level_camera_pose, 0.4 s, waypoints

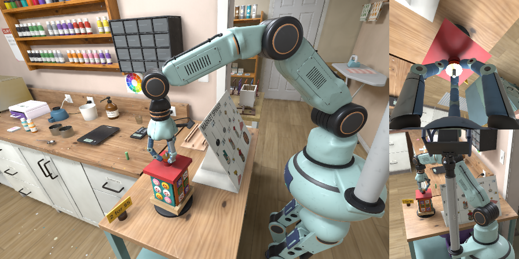R -113 383 500, 0 100 0, -39 0 -92, 26, tips 0 -21 147, 19 10 146, -17 11 147. Base. Camera 603, -2 49 87, 100 5 0
R472596375500600500461500408026t500500500i500500500m500500500 B500500500

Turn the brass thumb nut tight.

R472595375500600500421500439011t500512495i486493493m511489493
